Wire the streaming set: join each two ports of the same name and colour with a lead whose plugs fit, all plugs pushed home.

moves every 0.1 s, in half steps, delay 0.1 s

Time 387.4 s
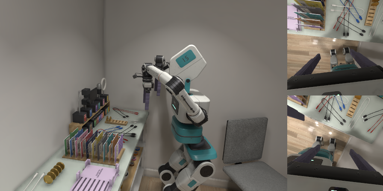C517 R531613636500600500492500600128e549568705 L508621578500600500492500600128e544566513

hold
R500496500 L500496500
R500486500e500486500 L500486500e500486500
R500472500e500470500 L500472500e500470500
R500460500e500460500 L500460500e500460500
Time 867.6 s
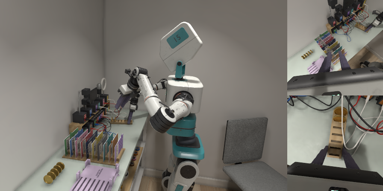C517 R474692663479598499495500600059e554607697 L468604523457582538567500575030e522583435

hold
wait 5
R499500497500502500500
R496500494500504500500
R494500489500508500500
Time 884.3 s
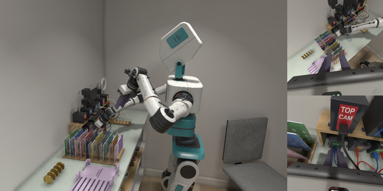C517 R401688591433573511516500599015e501622632 L467604523457582538567500575030e522583435

hold
R500500500
R493500501
R491500501
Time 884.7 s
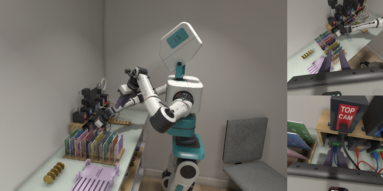C517 R402688591433574511517500599015e502622632 L468604523457582538567500575030e522583435

R493500501
R496500500
R500500500499500502510
hold
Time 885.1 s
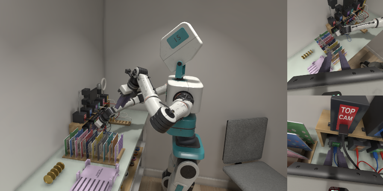C517 R401688591434574511517500599015e502622631 L468604523457582538567500575030e522583435

hold
hold
hold
hold
R502500501
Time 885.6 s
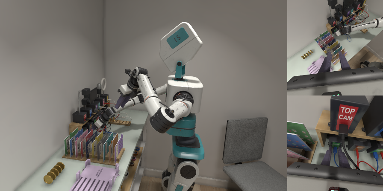C517 R401688591433574511517500599025e502622631 L468604523457582538567500575030e522583435

R507494499e498492510
R514486497
R526472496
R537460494
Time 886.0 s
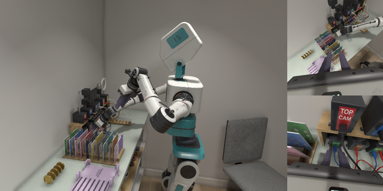C517 R404686590433574511517500599025e501621633 L468604523457582538567500575030e522583435

R550452491
R559448490
R566444489
R570442489500500500508e501480533
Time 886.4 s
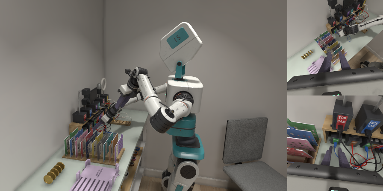C517 R417673588433573511517501599025e503619644 L468604523457582538567500575030e522583435

R573442492
R574442499501500498516
R575442508
R574442516501502498515
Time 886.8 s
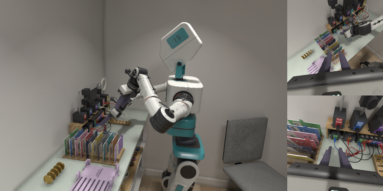C517 R432662587433573510516501599040e503616649 L468604523457582538567500575030e522583435

R571446522
R567450522e507480529
R552462516e504480521
R533474510
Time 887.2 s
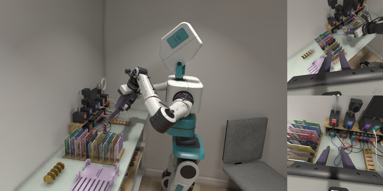C517 R447650592433573511517501599045e505612657 L468604523457582538567500575030e522583435

R515488504
hold
hold
hold
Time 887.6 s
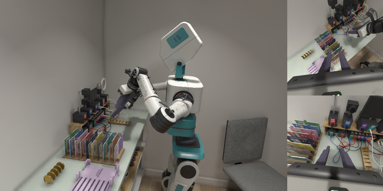C517 R450648593433574511517500599045e506611658 L468604523457582538567500575030e522583435

hold
hold
hold
hold
